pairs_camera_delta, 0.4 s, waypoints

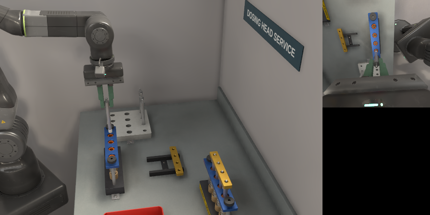R -164 -14 1164, 2 86 52, -99 9 -12, 15. Camera 809, -2 -86 -51

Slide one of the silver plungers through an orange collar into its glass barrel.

position x=-1 y=+25 z=+14 rotation rx=-0.4 ry=-0.1 rz=+0.2 grip=-15
